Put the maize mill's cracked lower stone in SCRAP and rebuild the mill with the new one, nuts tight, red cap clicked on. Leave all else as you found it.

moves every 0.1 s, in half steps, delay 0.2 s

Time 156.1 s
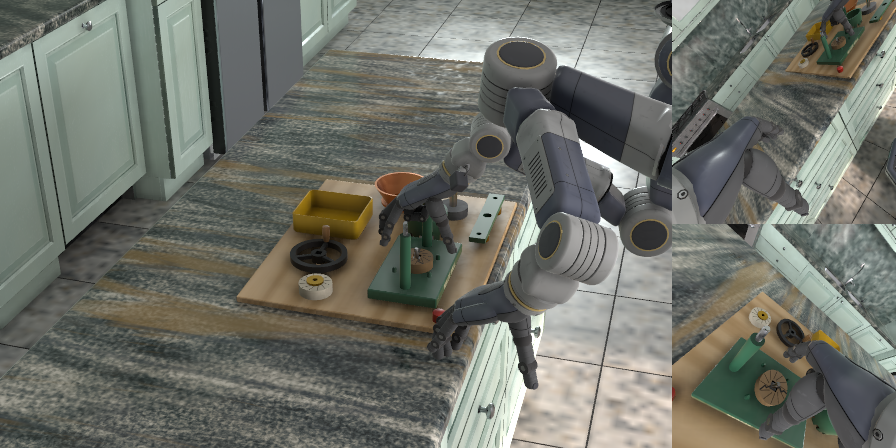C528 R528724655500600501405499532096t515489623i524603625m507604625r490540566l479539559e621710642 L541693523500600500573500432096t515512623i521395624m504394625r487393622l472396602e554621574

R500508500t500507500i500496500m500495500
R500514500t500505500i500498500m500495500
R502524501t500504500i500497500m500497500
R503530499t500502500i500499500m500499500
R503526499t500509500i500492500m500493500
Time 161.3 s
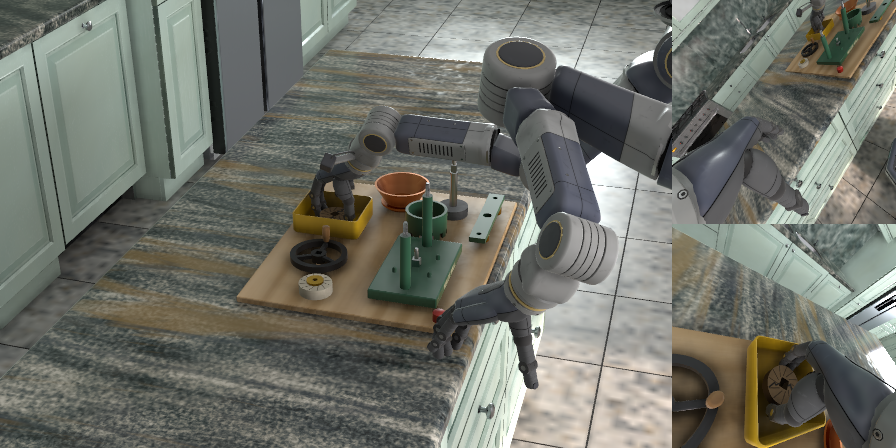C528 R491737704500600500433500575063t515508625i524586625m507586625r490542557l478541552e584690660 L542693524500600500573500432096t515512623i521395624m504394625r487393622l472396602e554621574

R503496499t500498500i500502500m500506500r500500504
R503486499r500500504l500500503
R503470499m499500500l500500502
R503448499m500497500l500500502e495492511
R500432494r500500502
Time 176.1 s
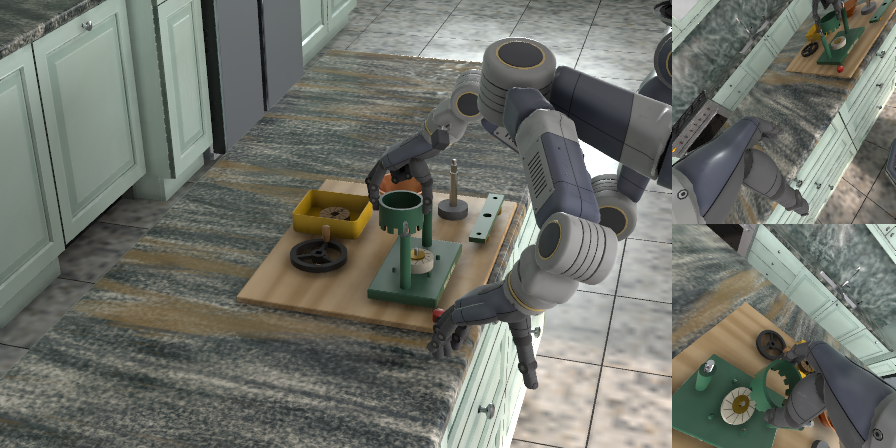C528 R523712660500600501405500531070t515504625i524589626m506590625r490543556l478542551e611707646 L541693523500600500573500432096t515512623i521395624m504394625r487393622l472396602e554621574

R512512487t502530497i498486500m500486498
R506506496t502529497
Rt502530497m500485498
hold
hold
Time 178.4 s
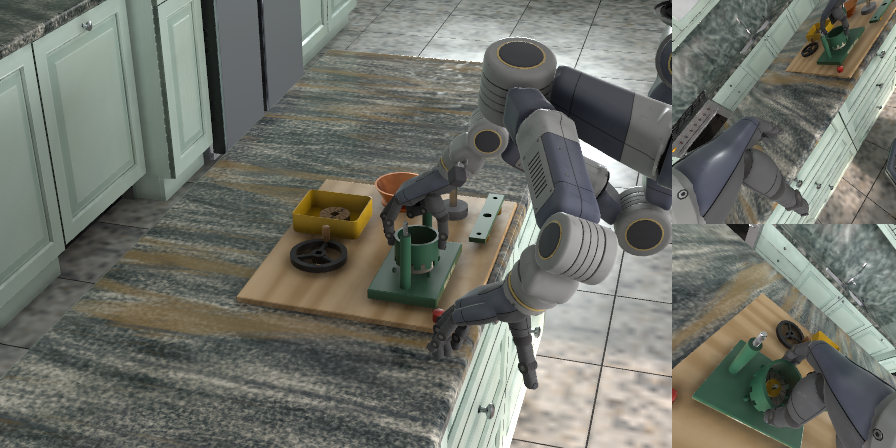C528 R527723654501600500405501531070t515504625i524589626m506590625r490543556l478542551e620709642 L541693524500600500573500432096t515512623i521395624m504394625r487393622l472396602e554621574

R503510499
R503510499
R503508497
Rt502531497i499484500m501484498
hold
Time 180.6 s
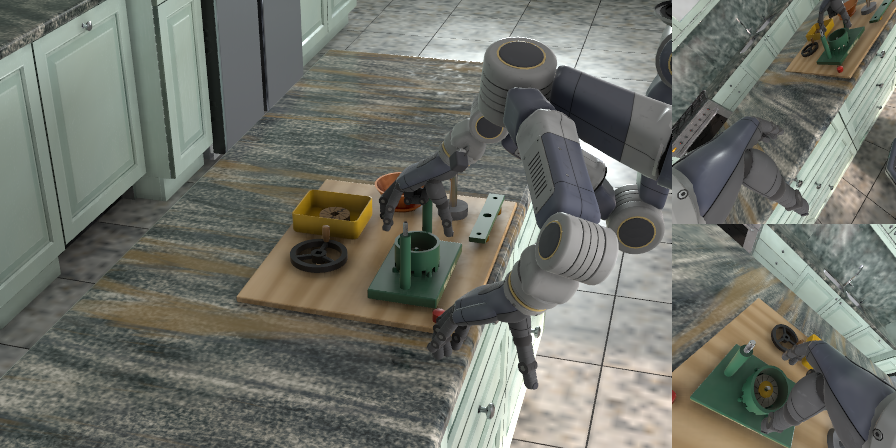C528 R528712657500600500405500531092t515493624i524600626m507600625r490540565l478540558e614708644 L541693523500600500573500432096t515512623i521395624m504394625r487393622l472396602e554621574

R529450577t500511500i500490500m500488500
R533470587501500503500t500510499i500490499m500488500
R536486592503500503500t500511500i500490500m500488500
R539502594503500503500t500512500i500489500m500488500
R539512596500500504500t500512500i500488500m500488500
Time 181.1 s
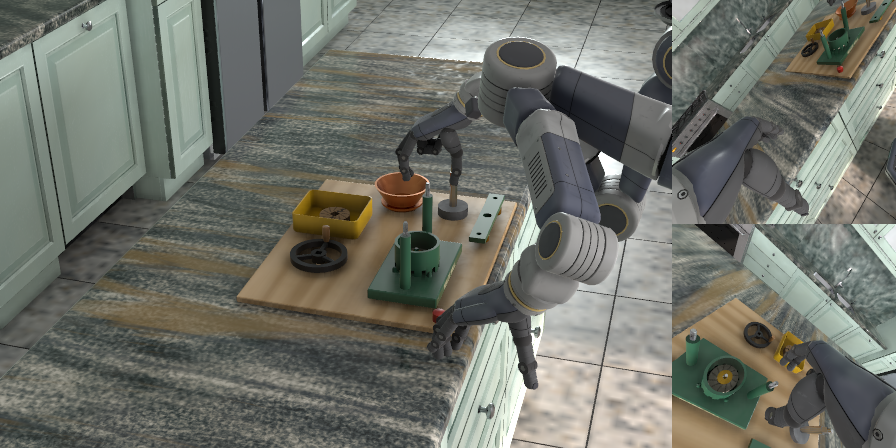C528 R536700678497600501405497531059t515509624i524584625m507583625r490540566l479539560e610706650 L541693524500600500573500432096t515512623i521395624m504394625r487393622l472396602e554621574

R539518596500500504500t500510500i500488500m500489500
R537516595t500509500i500494500m500495500e510498523
R534514585503500503500t500502500i500495500m500497500
R529512572t500503500
R520510547t500504499i499496499m500496499r500500499l500500499
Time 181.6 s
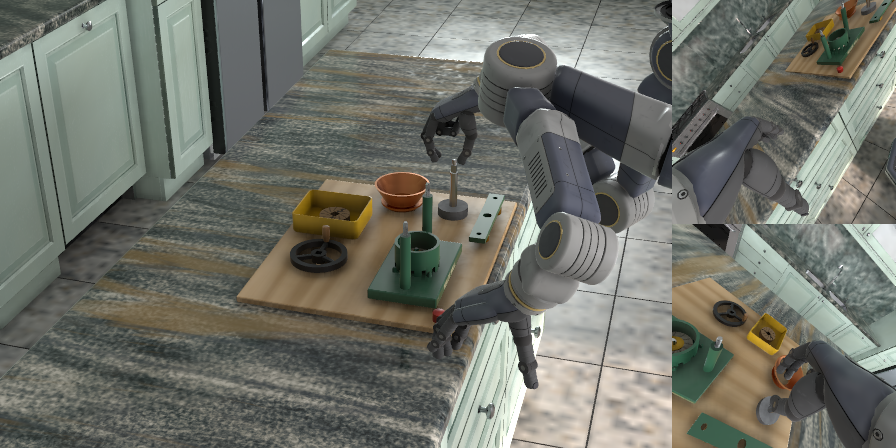C528 R546705705493600502405493531031t515524624i524570626m507569625r490540566l479539560e613706655 L541693524500600500573500432096t515512623i521395624m504394625r487393622l472396602e554621574

R511504526t500501500i500499500m500499500r499500500l500500499
R506500511t500501500r499500500l500501500
Rt500499500r500500501l500500501
hold
hold
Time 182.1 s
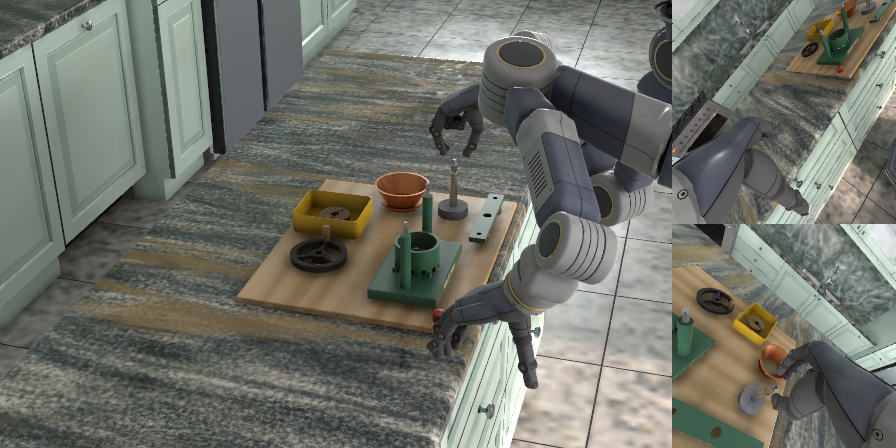C528 R549706712493600502405493531027t515526624i524568626m507567625r490540567l479539560e612705658 L541693524500600500573500432096t515512623i521395624m504394625r487393622l472396602e554621574

Rr500500499
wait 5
R502498496
hold
hold
R500506500499500502500
R500516500
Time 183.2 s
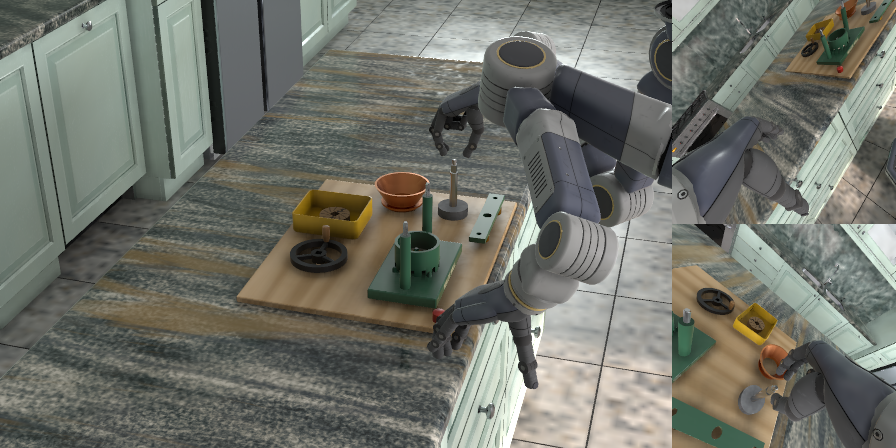C528 R549706712493600502405493531027t515526624i524568626m507567625r490540566l479539560e613705658 L541693524500600500573500432096t515512623i521395624m504394625r487393622l472396602e554621574

R502530501
R502540501502500501500
R503542499
R501538498t500503500i500495500m500496500
R501526498t500504500m500495500
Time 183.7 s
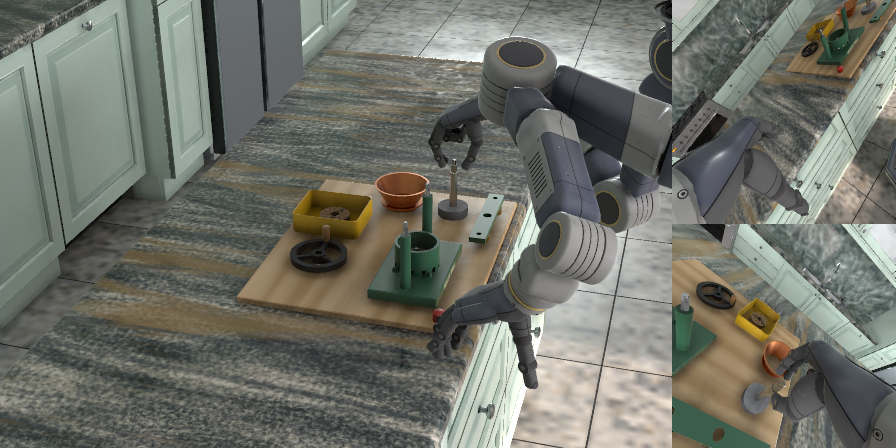C528 R548715712492600502405492531027t515526624i524568626m507567625r490540566l479539560e616707654 L541693524500600500573500432096t515512623i521395624m504394625r487393622l472396602e554621574

R503516497i500494500m500495500
R503506499t500503500i500494500m500495500
Rt500503500i500494500m500495500
Rt500503500i500494500m500495500
Rt500504501i500494500m500497500
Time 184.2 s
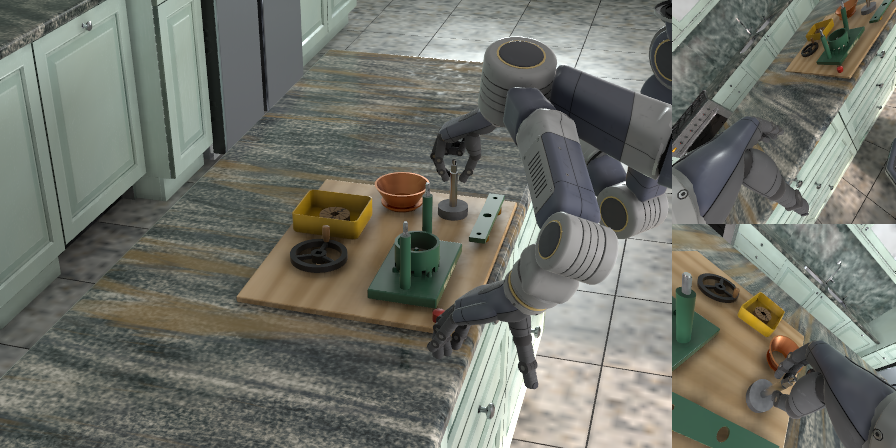C528 R548720712492600502405492531014t515530624i524559626m507560625r490540566l479539560e617708652 L541693524500600500573500432096t515512623i521395624m504394625r487393622l472396602e554621574

Ri500494500m500500499
Rt500505500i499495499
Rt500505498m499496498l500500499
Rt501511496i498495498m499492498r500501498l500500498
Rt502514495i498493497m499490497r500500497l501500497
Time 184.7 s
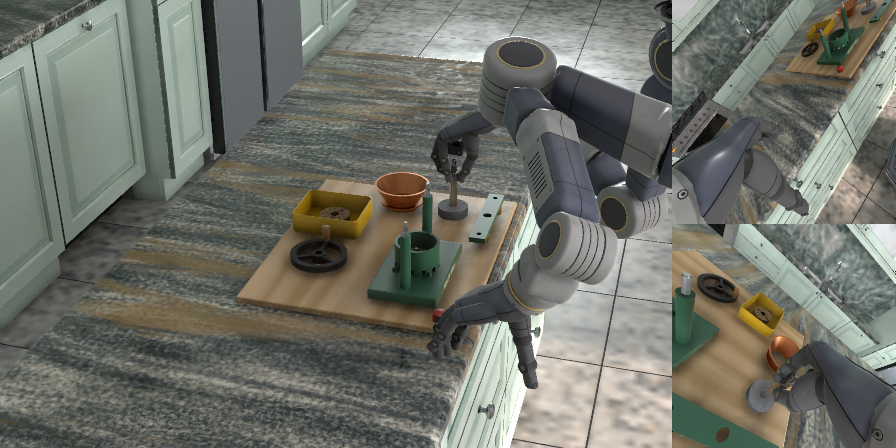C528 R548719712492600502405492531008t515534625i524553626m506559625r490540566l478539560e617708652 L541693524500600500573500432096t515512623i521395624m504394625r487393622l472396602e554621574

Rm500492497r500500497
Rm500492496r500500497l501501497
R501492498m500492497r500500497
R500486496t501514496r500500497l501500498
R497470486499496502500t501515495r500500497l500500498
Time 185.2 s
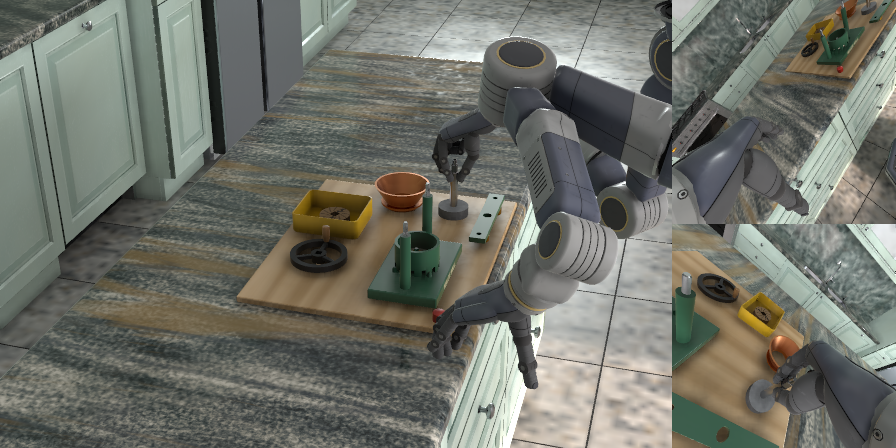C528 R548719712492600502405492531005t515534624i524552625m506557625r490540561l479540556e617708652 L541693524500600500573500432096t515512623i521395624m504394625r487393622l472396602e554621574

R494454474499490502500t500514495l500500498
R487436458500486500500t501516494i498493497m499491495r500501497l500500498
R482426443500484500500t501518494m499490495l500501498
R480422438500484500500t501520493i498492497m500489495
R479424435500486500500t501519493r500501499
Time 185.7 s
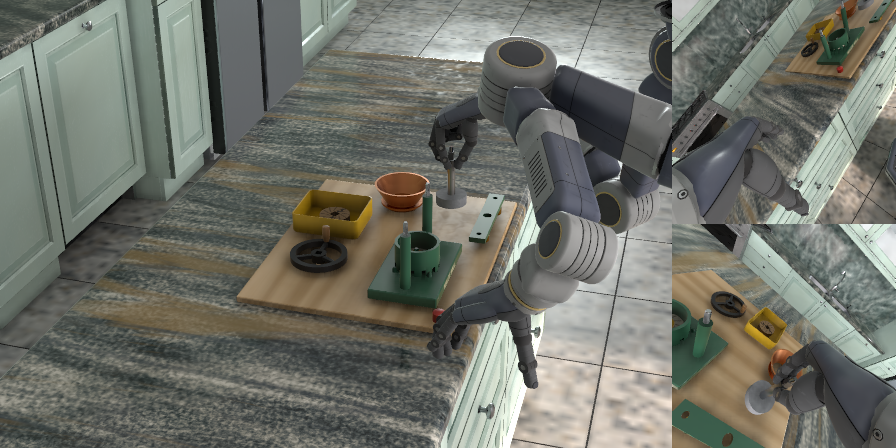C528 R545706704492600502403491522004t515535624i523551625m505558625r490541557l479540552e613706655 L541693524500600499573500432096t515512623i521395624m504394625r487393622l472396602e554621574

R479424435500488500500l500501499
R480424433500490500500i498493497m499488494r499501499
R477428430
R476434427
R474448422500504500500
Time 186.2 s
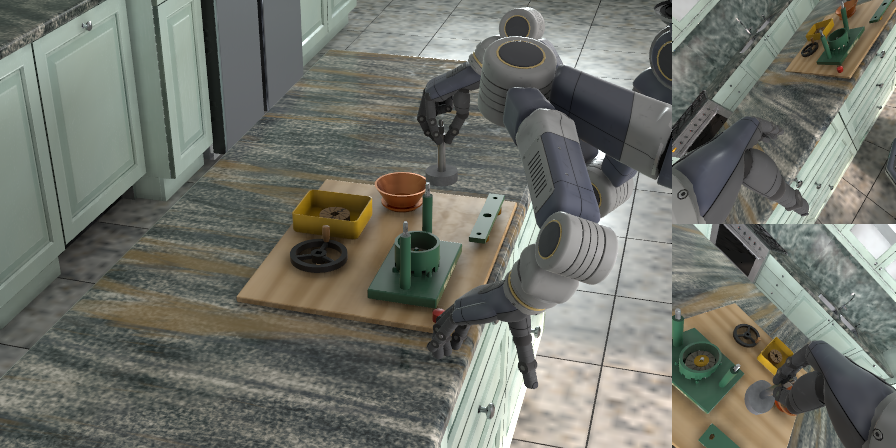C528 R538686686492600501401492512004t515535624i524550625m507558626r490542556l478542551e602701661 L541693524500600499573500432096t515512623i521395624m504394625r487393622l472396602e554621574

R473466418500508500500
R474492420500512500500
R476520427499514502500
R480550438497516501500
R486568451500514500500
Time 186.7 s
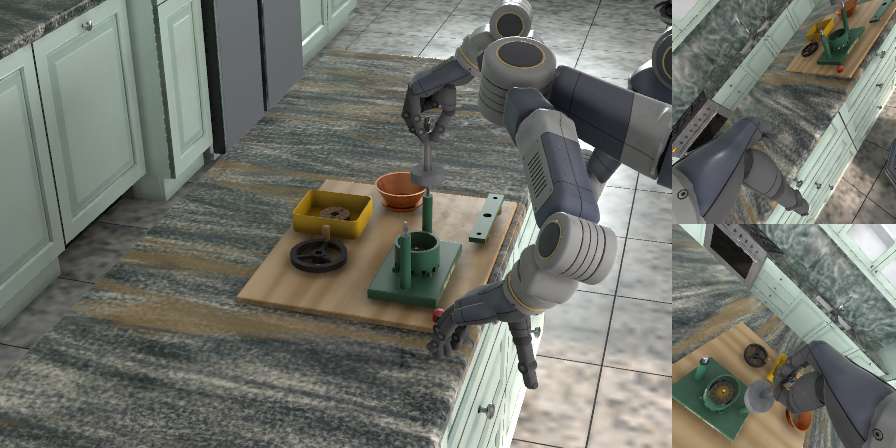C528 R530681664492600502403491521004t515535624i524550625m506558626r490542556l478542551e596699656 L541693524500600500573500432096t515512623i521395624m504394625r487393622l472396602e554621574

R491572464500512500500
R494564474500510500500
R496544483
R499524491499502502500
R502510496i498495498m499487494r500501500
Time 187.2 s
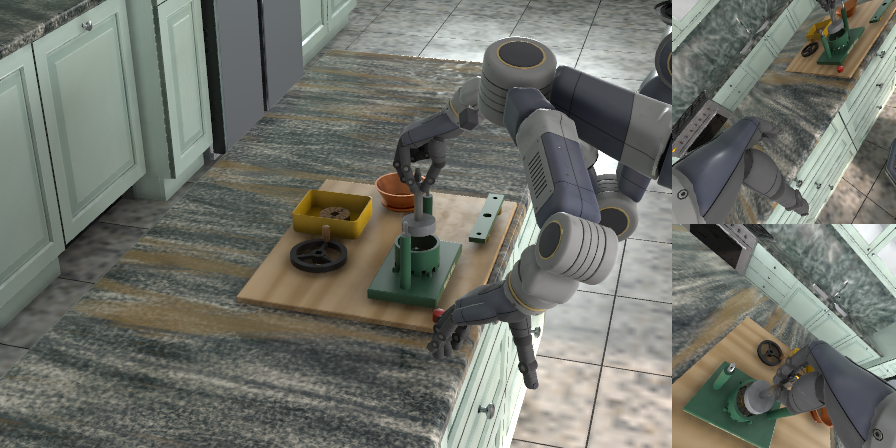C528 R527698655492600502405492531004t515535624i524550625m506558626r490542556l478542551e608706647 L541693524500600500573500432096t515512623i521395624m504394625r487393622l472396602e554621574

R501502498500502500500
R503498499
hold
hold
hold
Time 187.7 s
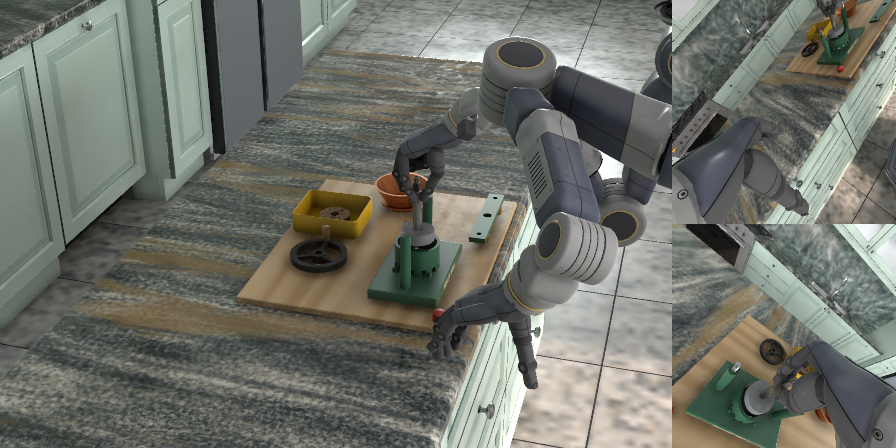C528 R527700654492600502406492532004t515535624i523551625m506558626r490543556l478542551e610707646 L541693524500600500573500432096t515512623i521395624m504394625r487393622l472396602e554621574

hold
hold
hold
hold
R502496501
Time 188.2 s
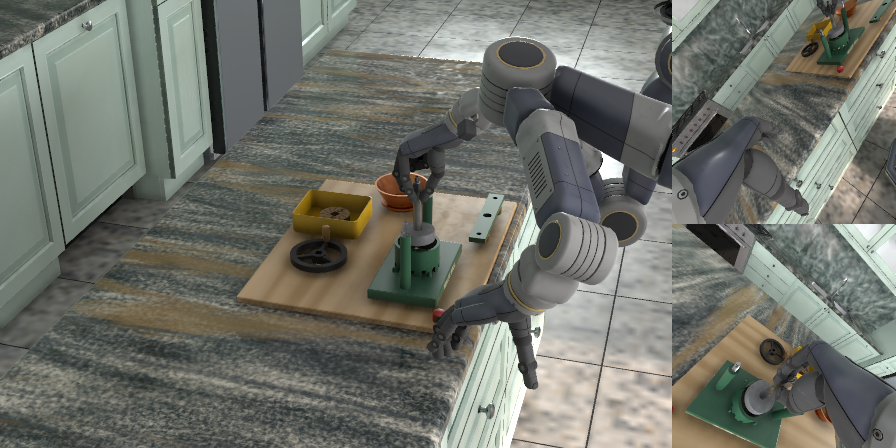C528 R527700655492600502406492532004t515535624i523551625m506558626r490543556l478542551e610707646 L541693524500600500573500432096t515512623i521395624m504394625r487393622l472396602e554621574

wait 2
R503498499
R503498499502500501500
R503502497505500504500
R505506493510500506500
R505508493508500506500
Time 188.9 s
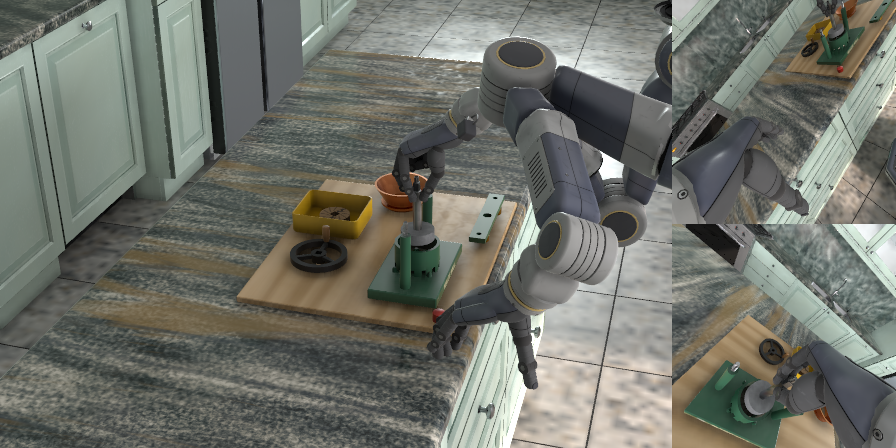C528 R527701655491600504406490532004t515535624i523551625m506558626r490543556l478542551e611707646 L541693524500600500573500432096t515512623i521395624m504394625r487393622l472396602e554621574

R504508495
R503508499t500519493m499487493
R502508501
R502508501
R503510499
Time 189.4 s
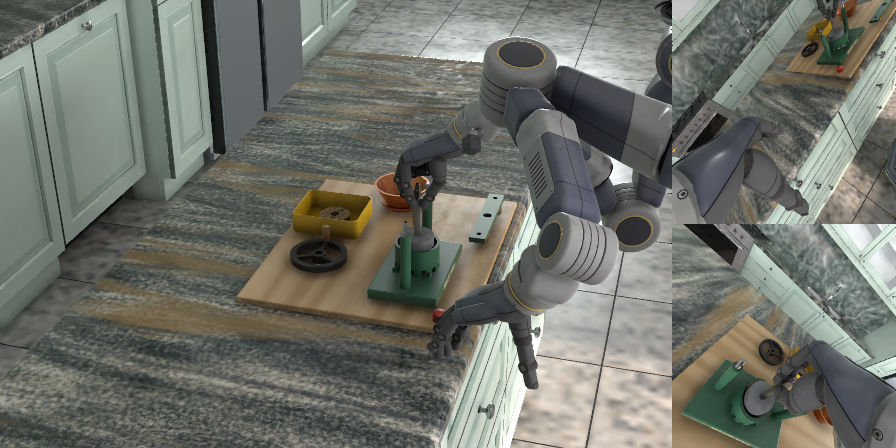C528 R527704654488599507406487531004t515536624i523551625m505558626r490543556l478542551e615708644 L541693524500600500573500432096t515512623i521395624m504394625r487393622l472396602e554621574

R503508499
R503508499
R504508500
R502508501
R502508501
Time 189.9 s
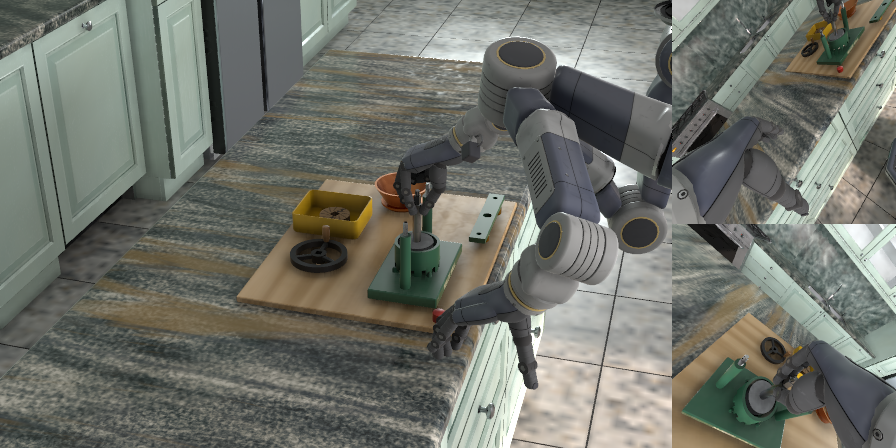C528 R527707654488599507406487531004t515536624i523551625m505558626r490543556l478542551e618709643 L541693523500600500573500432096t515512623i521395624m504394625r487393622l472396602e554621574

R503508499
R503504499
hold
hold
Rt499509497i500498499m500493497
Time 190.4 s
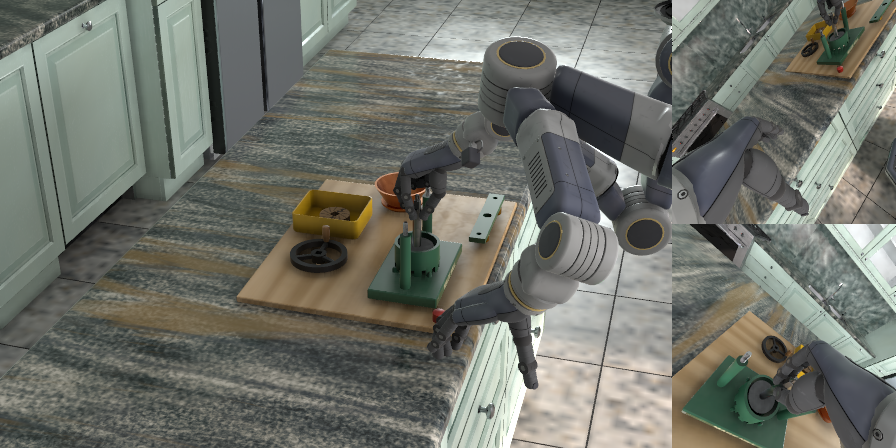C528 R527709654488599507406487531004t515536624i523551625m505558626r490543556l478542551e619709643 L541693523500600500573500432096t515512623i521395624m504394625r487393622l472396602e554621574

Rt500499500i500499500m500499500
Rt500498500i500502500m500501500
R503502499t500497500i500503500m500503500
Rt500497500i500504500m500504500
Rt500493500i500512500m500507499r500499502l500499501
Rt500496500i500512500m501506499r500499504l501497503
Ri500509500m501502499l501498505
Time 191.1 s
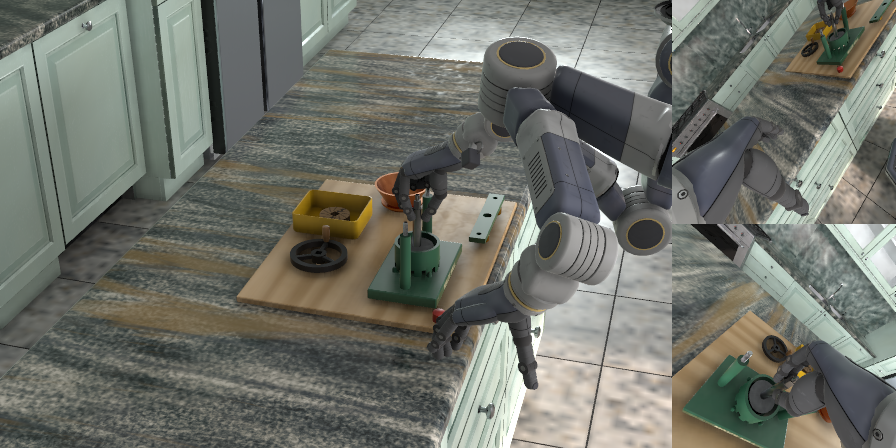C528 R527709654488599507406487531015t514530624i524557625m505563626r490542556l478541551e619709643 L541693523500600500573500432096t515512623i521395624m504394625r487393622l472396602e554621574

Rm501500500r500499506
Rl500500502
R502492501t500498500i500502500m501502500r500499505l500500502
R503484499r500500502
R503466499r500500502l501500502
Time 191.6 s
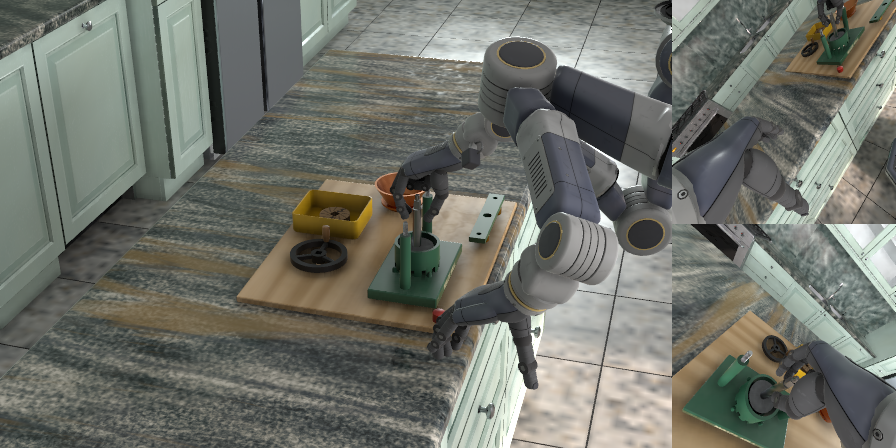C528 R527708654488599507406487531023t515528624i524566625m506566625r490541564l478539556e619709643 L541693523500600500573500432096t515512623i521395624m504394625r487393622l472396602e554621574

R503444499
R502432505502500501500l500500502
R505428513503502503500
R509448532505506509500l500500501
R512480555507510514500
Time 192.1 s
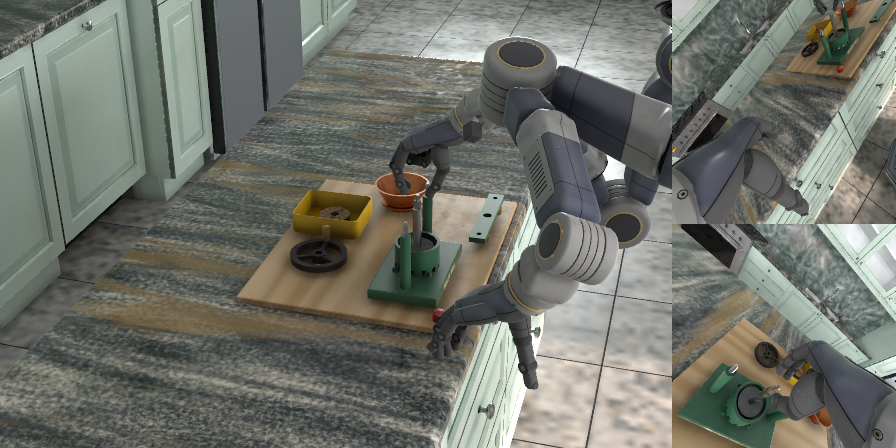C528 R527694655487599509406485532026t514526624i524567625m507568625r490541566l478539559e608706647 L541693523500600500573500432096t515512623i521395624m504394625r487393622l472396602e554621574

R515510573509514521500t501501500
R518530587514518525500t501508498i500497499m500497499r500500499l501500499
R519544592515518526500t501502500i500499500m500499500r500499500l501500500
R517552589513518527500t501507498i500497499m499496499r500500498l500500499
R516560587513518527500t501512497i499494499m499494498r500500497l500500498
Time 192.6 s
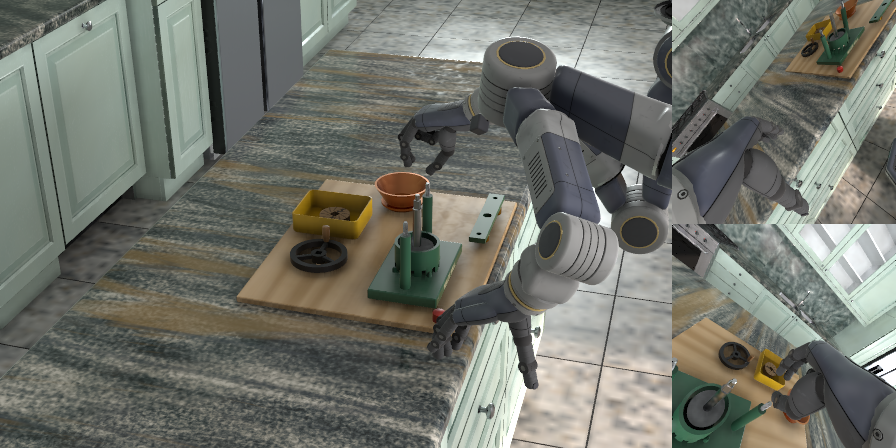C528 R530697676471593521416464541020t515531623i524566625m507566625r490540566l479539559e624710641 L542693524500600500573500432096t515512623i521395624m504394625r487393622l472396602e554621574

R517564585514516525500t500498500i500501500m500501500r500500501l500500501
R515566584514516525500t500502500i500499500m500499500r500500501l501500500
R516568582512516524500t499492503i501502501m500502502r500500502l500500502
R516566576511516522500t500502500i500499500m500499500r500500499l500501500
R514560566509514519500t501510497i499495499m500495498r500500497l500501498
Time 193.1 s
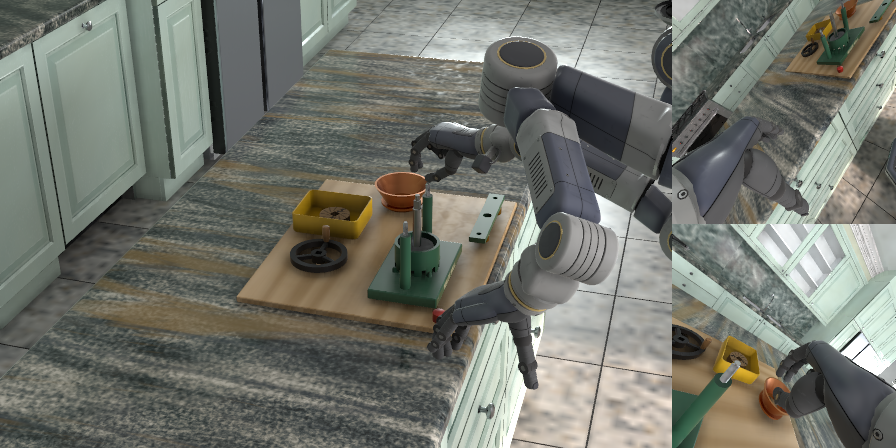C528 R534714701455581537435441548015t516534623i524564625m506564624r490540566l479539559e639709631 L541693523500600500573500432096t515512623i521395624m504394625r487393622l472396602e554621574

R509546547507510514500t500497501i500500501m500500501r500500501l500500501
R505528526505506509500m500502501l500500501
R504514512r500500502
R503506503i500501500
R502500501502500501500l501500500
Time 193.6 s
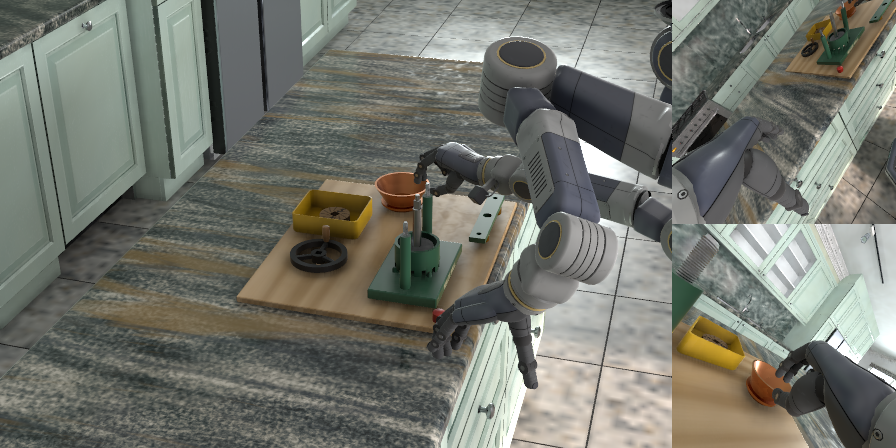C528 R536725713450573546446432549018t515531624i524564626m506564625r490540566l478539559e639709630 L541693524500600500573500432096t515512623i521395624m504394625r487393622l472396602e554621574

hold
hold
R503498499
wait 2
R499510502
R497520503
R493526508497500501500
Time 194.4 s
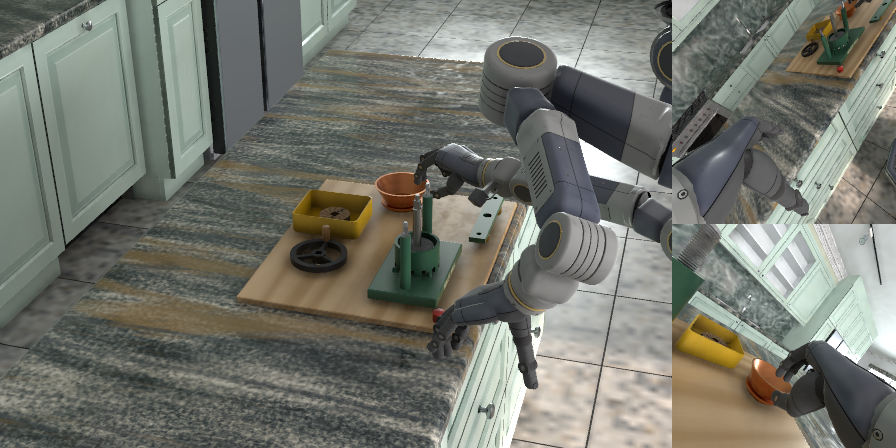C528 R536726713449573546446431549020t515530625i524564625m506564625r490540566l479539559e638709630 L541693524500600500573500432096t515512623i521395624m504394625r487393622l472396602e554621574

R489528511t500505500i500496500m500497500
R489520511t500506500i500495500m500496500
R493512508t500506500i500495500m500496501
Rt500506500i500494500m500496501
Rt500505500i500495500m500495500
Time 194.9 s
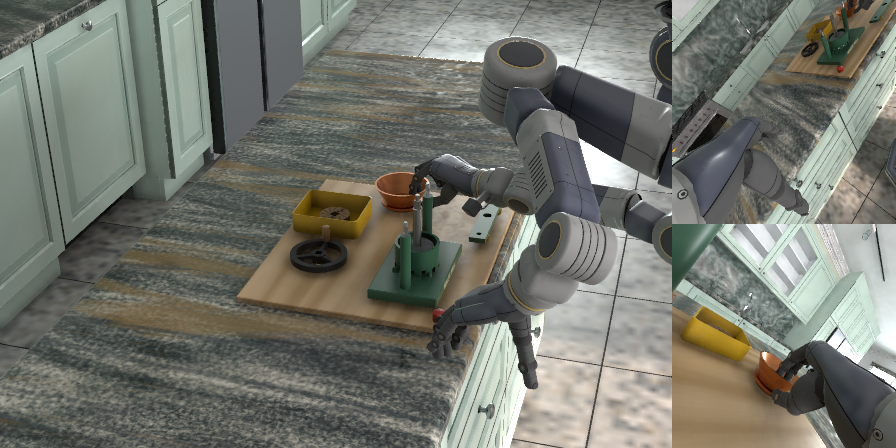C528 R533732715449573545446432549012t515534625i524560626m506561625r490540566l479539559e635710633 L541693524500600500573500432096t515512623i521395624m504394625r487393622l472396602e554621574

R503498499t500505500i500494500m500494500
Rt500505499i500499499m500494499
Rt500502499m500497499
Rt501519493i498489496m500492496r500500499l500500499
Rt504535482i496480492m499484490r500500497l500500497
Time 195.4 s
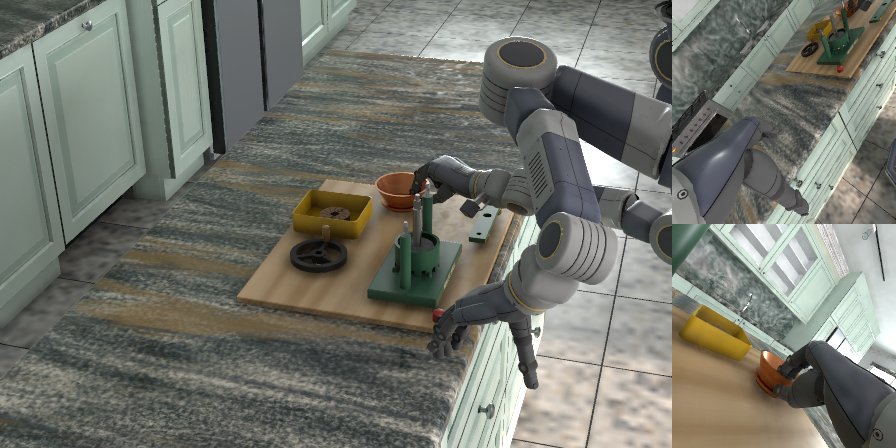C528 R532733715449573545446432549002t515539625i524557626m506555626r490540566l479539559e635710633 L542693524500600500573500432096t515512623i521395624m504394625r487393622l472396602e554621574

Rt507545471i494474488m498478486
Rr500500497l501500497
R503494499t508543473i491480490m500479487r500500497
R502486496t506535480i495482491m499483490r500500497l501501498
R502470484502496501500t505532483i495483492m499484491r500500497l500500498
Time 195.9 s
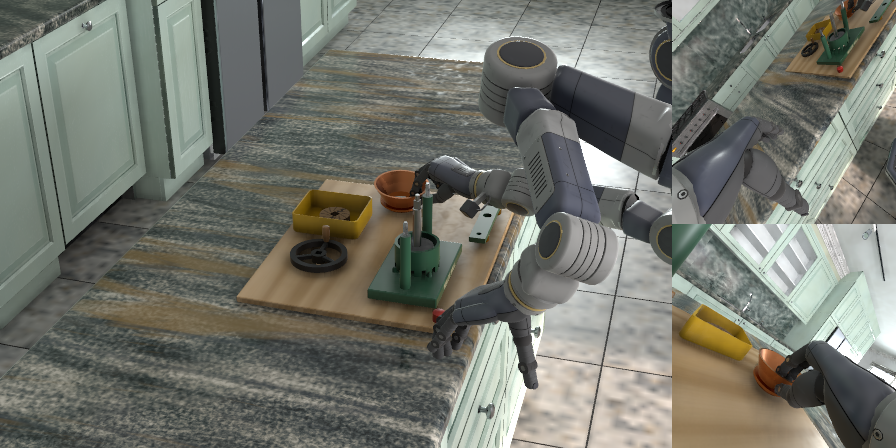C528 R533733715449573545446432550000t515542624i524554626m506555625r490540563l479540556e635710633 L541693524500600500573500432096t515512623i521395624m504394625r487393622l472396602e554621574

R507458473501492503500r500500497l500500498
R509446456503488503500t505532482i500480491m499483490l500500498
R511432437502484505500t504536478i502476488r500501498l500501498
R511428427502482505500t502539475i501473486m500485491e540492482
R510428422504480506500t500542472m498484489r500501498l500501499e539490484
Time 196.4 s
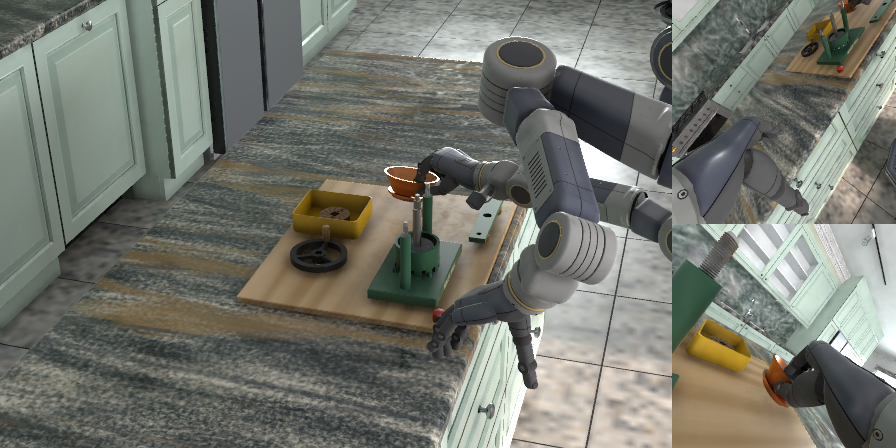C528 R533723707445572543444431545000t519543624i519556626m506551624r490540559l479540553e642709630 L541693524500600500573500432096t515512623i521395624m504394625r487393622l472396602e554621574

R512428423504480506500t499542472i494474487m497482488r499501499l500501499
R511428420502480505500
R511432420502480505500t499542472r499502499
R510438418503478508500
R510448411503478508500
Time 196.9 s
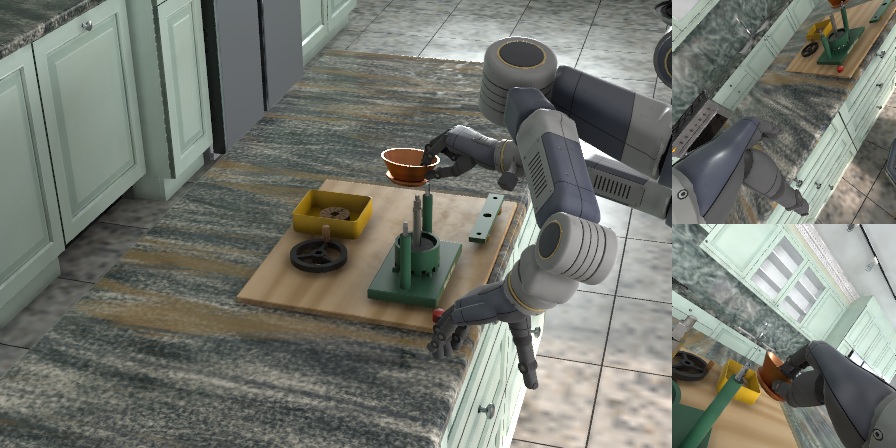C528 R535703685435568533440427532000t521543624i524555626m507552624r490541557l478542551e653706626 L541693524500600500573500432096t515512623i521395624m504394625r487393622l472396602e554621574

R513460406503476508500
R513474410501476507500t498542472i494475487
R512486418502478505500
R508496438502484505500
R505502461501490503500t497542472
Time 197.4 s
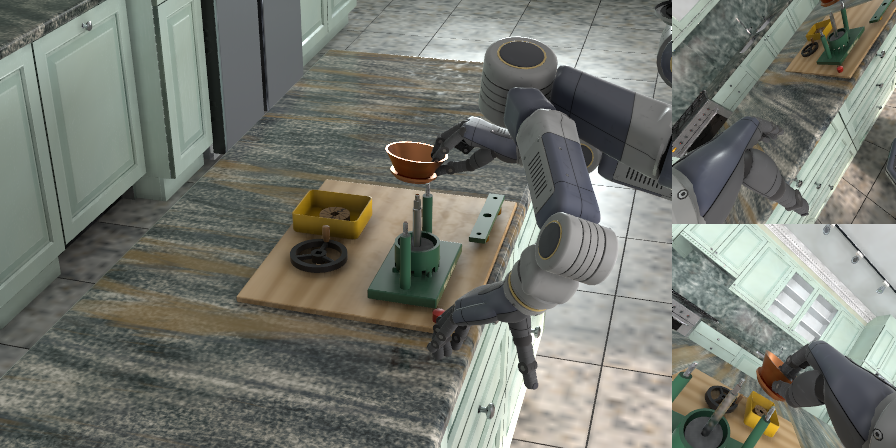C528 R538692660425563519439423517000t520543624i524555626m507553624r490543556l478542551e666701628 L541693523500600500573500432096t515512623i521395624m504394625r487393622l472396602e554621574

R504502480
R501500492499498502500
hold
Rt496542473m498482489
hold
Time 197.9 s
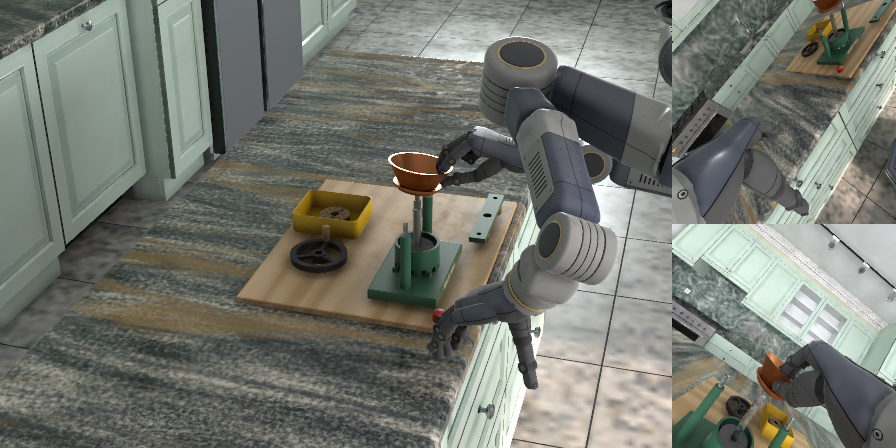C528 R538692652423562515439421512000t520543624i523555626m507553624r490543556l478542551e668699628 L541693523500600500573500432096t515512623i521395624m504394625r487393622l472396602e554621574

hold
R503512499502500501500
R501530498
R501548498t495542472m499482488
R501562498
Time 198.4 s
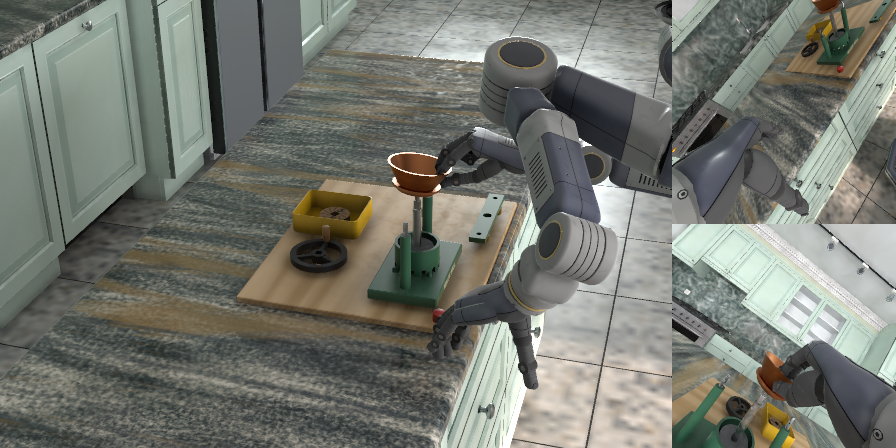C528 R538694652423562515440421512000t519543624i523555626m506553625r490543556l478542551e669699629 L541693523500600500573500432096t515512623i521395624m504394625r487393622l472396602e554621574

R503570499
R502568501
R503554499
R503536499
R504524500
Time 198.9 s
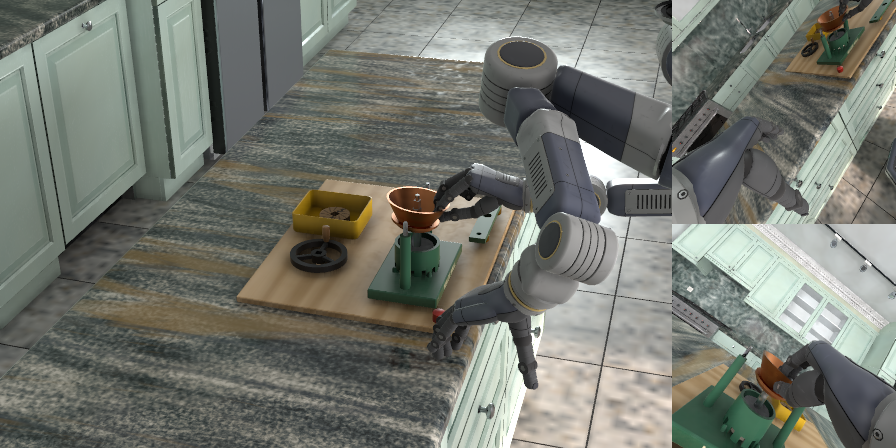C528 R538712652423562515440421512000t518543624i523555626m506554625r490543556l478542551e670698632 L541693524500600500573500432096t515512623i521395624m504394625r487393622l472396602e554621574

R506514500t495541472i495476487
R510506497
R510500496501500498500
R507498499499500491500
R502496501498498484500
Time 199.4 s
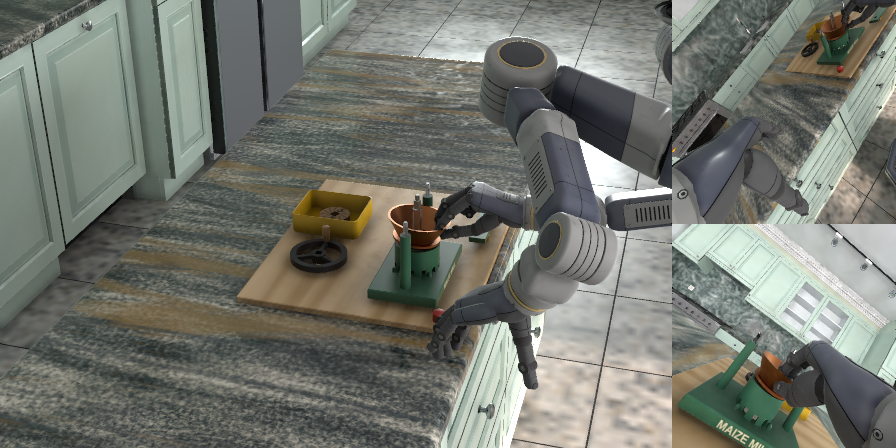C528 R539717652423562515439421512000t517543624i523555626m506554625r490543556l478542551e671698632 L541693524500600500573500432096t515512623i521395624m504394625r487393622l472396602e554621574

R500498500496498483500
R497498501497500486500t496541474m499479487
R497496501499500491500
R499498502
R500498500
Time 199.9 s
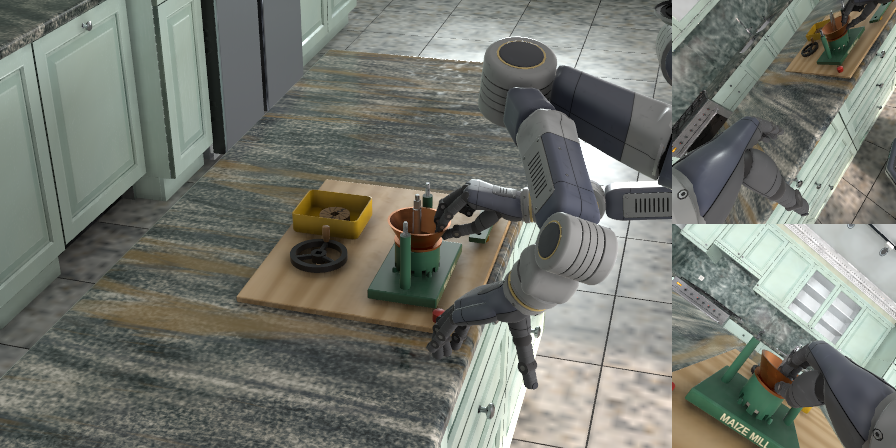C528 R539717652431571513430430513000t515543624i523554626m506555625r490543556l478542551e669699630 L541693524500600500573500432096t515512623i521395624m504394625r487393622l472396602e554621574

R500498500
hold
hold
Rt500541473i495478489m499478486
hold
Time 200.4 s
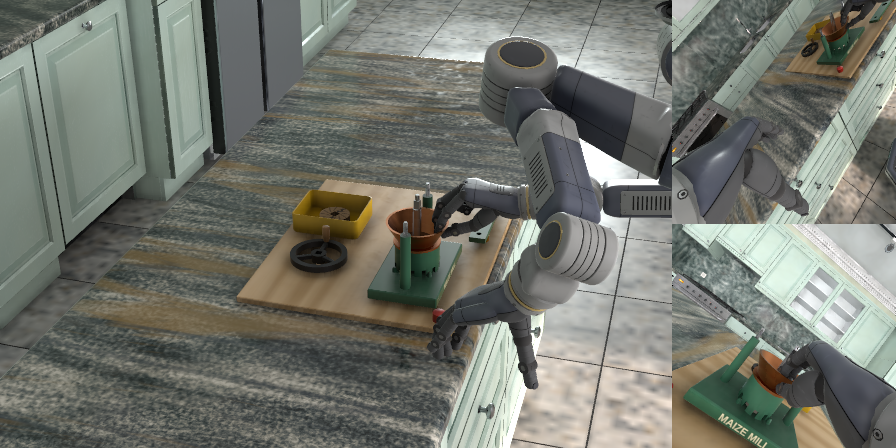C528 R538717653432572513429430513000t513543624i523554625m506555626r490543556l478542551e668699631 L541693524500600500573500432096t515512623i521395624m504394625r487393622l472396602e554621574

Rt500532482i496483492m499483490
Rt500512496i498495498m500494497
Rt502499500i497501500m499500500
Rt502498500i497503500m499502500
Rt502497500i499503500m499503500
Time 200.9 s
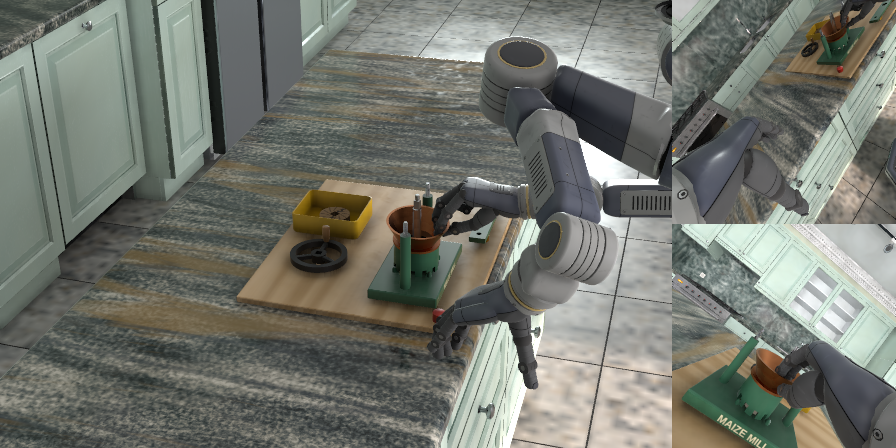C528 R538717653432572513430430513000t510541624i526554625m507556626r490543556l478542551e668699630 L541693524500600500573500432096t515512623i521395624m504394625r487393622l472396602e554621574

Rt502497500i499504500m500504500
Rt502491500i500507500m500506500r500500503l501498502
Rt502493500i500505499m500503499r500499504l501497503
Ri500502499r500498507l500499504
Rr500499504l500499503
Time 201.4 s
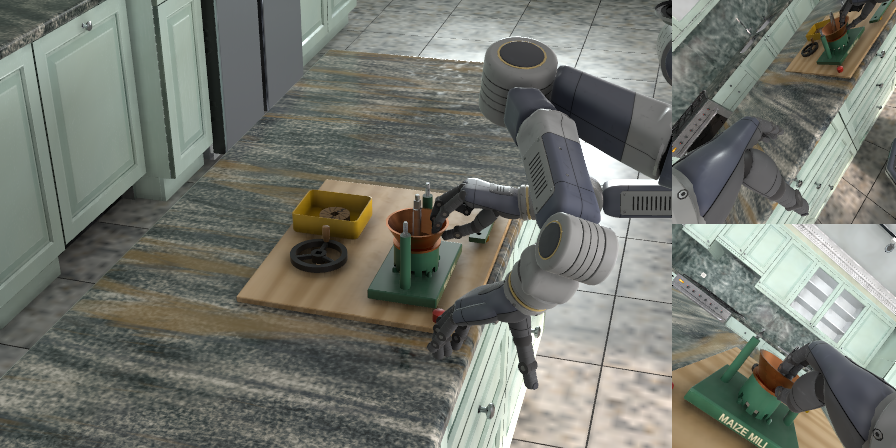C528 R538717652432572513429430513012t513534624i523561626m506562626r490542558l479541552e669699631 L541693523500600500573500432096t515512623i521395624m504394625r487393622l472396602e554621574

Rt501497500i500502500m501502500r500501503
R505496498r500500502l500500502
R510492497r500500502l501500502
R514484497
R518476499r500500501l501500502
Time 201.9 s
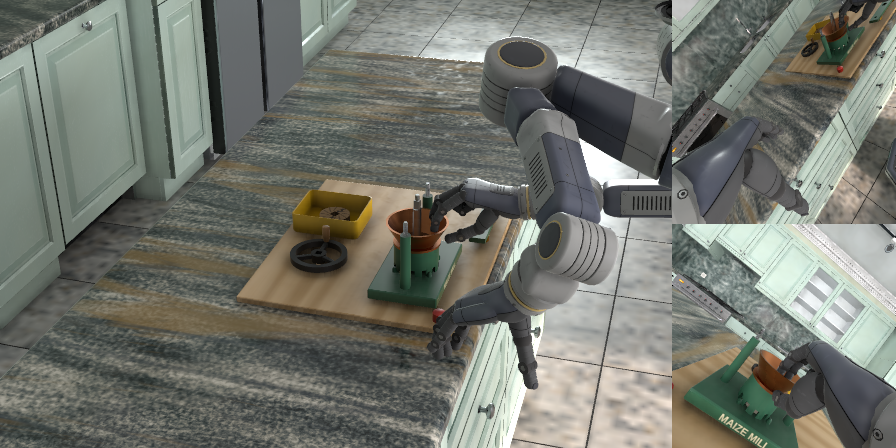C528 R539717652432572513429430513020t515529624i523564625m507564625r490541564l478539557e669699630 L541693523500600500573500432096t515512623i521395624m504394625r487393622l472396602e554621574

R520472504499502497500r500499501
R521470513499502493500
R521478528497502486500r500499501l500500501
R523492544493502480500t500495500i500506500m500506500
R524508557492504473500t500488500i500512500m500512500e482514517
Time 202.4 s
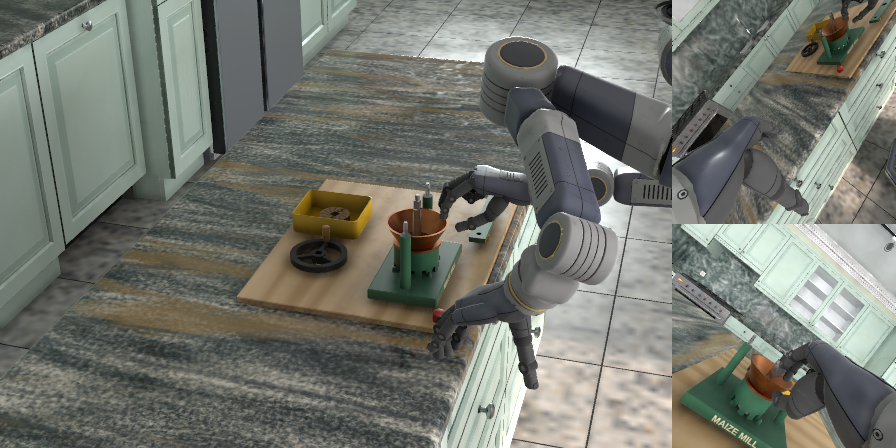C528 R544710654435575513427434514020t515529624i523564625m507564625r490540566l479539559e672697630 L542693523500600500573500432096t515512623i521395624m504394625r487393622l472396602e554621574

R527520567493506469500e468522509
R528524570493506469500
R528528570491506468500
R529530570492506467500
R529530570494506467500
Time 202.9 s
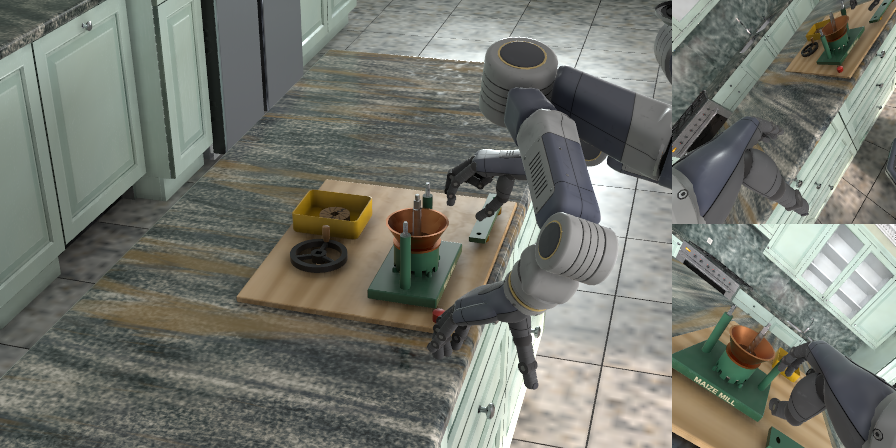C528 R551715671458590509413457522043t515518624i523576625m507576625r490540566l479539560e663703634 L541693524500600500573500432096t515512623i521395624m504394625r487393622l472396602e554621574

R528530570492506467500
R528528568492506467500
R527526561492504471500
R522524552493504475500
R515516537497504481500
